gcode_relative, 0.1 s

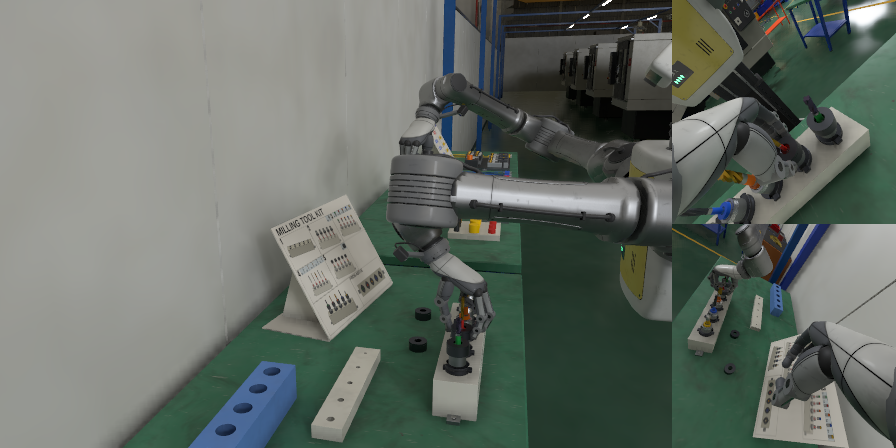R 587 -389 355, 0 0 -100, 40 92 0, 8, tips 17 34 123, 18 68 124, 7 47 80, -11 43 71. L 426 57 128, 0 -1 -100, 98 -18 0, 32, tips 15 -26 134, 25 -76 135, 6 -74 134, -11 -46 60. Base. Camera 341 1155 627, 29 -92 -25, -96 -29 -2

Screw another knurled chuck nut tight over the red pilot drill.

T1 G91 G1 X0.0 Y0.0 Z0.0 A0.0 B0.0 C0.0 S7.9
T2 G91 G1 X1.0 Y-1.7 Z2.8 A-0.1 B0.0 C0.7 S17.5
